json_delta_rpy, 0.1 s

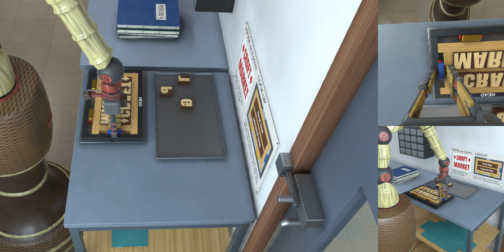R 459 -118 53, 0 0 -100, -2 100 0, 32. Base. Camera 573 -1047 1197, 10 63 -77, 99 -5 9

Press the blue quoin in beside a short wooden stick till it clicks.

{"arm": {"position": {"x": 0.0, "y": -0.7, "z": 1.9}}}
